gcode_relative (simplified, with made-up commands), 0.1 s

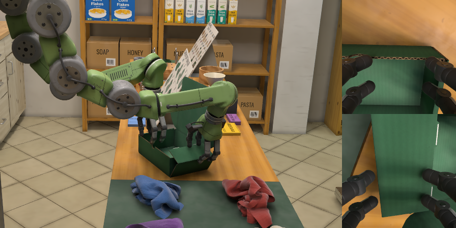R 564 -214 926, -2 42 -91, -3 90 42, 56, tips 18 -36 147, 18 36 146, -18 36 147, -18 -36 146. L 475 -27 927, 0 0 -100, -4 100 0, 63, tips 18 39 147, 18 -40 146, -18 -39 146, -18 39 147. Base. Camera -272 -1541 1592, 45 83 -33, 88 -47 3

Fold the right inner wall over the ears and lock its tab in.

T1 G91 G1 X-0.2 Y1.2 Z0.7 A0.0 B0.0 C0.0 S52.3
T1 M100 (thumb) 0.0 3.5 0.0
T1 M100 (index) 0.0 -3.7 -0.8
T1 M100 (middle) 0.0 -2.8 -0.1
T1 M100 (ring) 0.0 3.0 0.1
T2 G91 G1 X0.0 Y0.0 Z0.0 A0.0 B0.0 C0.0 S61.7
